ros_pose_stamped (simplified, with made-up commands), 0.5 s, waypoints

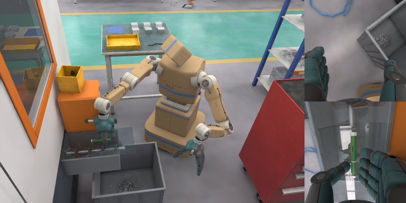R 831 -194 698, 6 1 -100, -84 -54 -6, 24, tips 0 -27 180, 43 23 184, 14 23 184, -14 23 184, -43 23 184. L 634 319 533, 30 -11 -95, -2 -99 11, 156, tips 0 97 180, 43 -93 183, 14 -93 183, -14 -93 183, -43 -93 183. Camera 1598 481 1884, -68 -32 -66, -46 89 4
right_pose: {position: {x: 0.8311, y: -0.1941, z: 0.6978}, orientation: {x: -0.878, y: 0.478, z: -0.022, w: 0.020}}
right_gripper: {position: 0.0239}
right_thumb: {thumb_x: 0.0000, thumb_y: -0.0271, thumb_z: 0.1801}
right_index: {index_x: 0.0427, index_y: 0.0225, index_z: 0.1836}
right_middle: {middle_x: 0.0142, middle_y: 0.0225, middle_z: 0.1836}
right_ring: {ring_x: -0.0142, ring_y: 0.0225, ring_z: 0.1836}
right_little: {little_x: -0.0427, little_y: 0.0225, little_z: 0.1836}
left_pose: {position: {x: 0.6339, y: 0.3187, z: 0.5334}, orientation: {x: 0.987, y: 0.000, z: 0.152, w: 0.057}}
left_gripper: {position: 0.1564}
left_thumb: {thumb_x: 0.0000, thumb_y: 0.0966, thumb_z: 0.1802}
left_index: {index_x: 0.0427, index_y: -0.0934, index_z: 0.1834}
left_middle: {middle_x: 0.0142, middle_y: -0.0934, middle_z: 0.1834}
left_ring: {ring_x: -0.0142, ring_y: -0.0934, ring_z: 0.1834}
left_little: {little_x: -0.0427, little_y: -0.0934, little_z: 0.1834}

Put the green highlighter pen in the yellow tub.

right_pose: {position: {x: 0.8300, y: -0.1945, z: 0.6971}, orientation: {x: -0.878, y: 0.478, z: -0.023, w: 0.020}}
right_gripper: {position: 0.0089}
right_thumb: {thumb_x: 0.0000, thumb_y: -0.0202, thumb_z: 0.1801}
right_index: {index_x: 0.0427, index_y: 0.0134, index_z: 0.1836}
right_middle: {middle_x: 0.0142, middle_y: 0.0134, middle_z: 0.1836}
right_ring: {ring_x: -0.0142, ring_y: 0.0134, ring_z: 0.1836}
right_little: {little_x: -0.0427, little_y: 0.0134, little_z: 0.1836}
left_pose: {position: {x: 0.6333, y: 0.3189, z: 0.5328}, orientation: {x: 0.987, y: 0.000, z: 0.152, w: 0.058}}
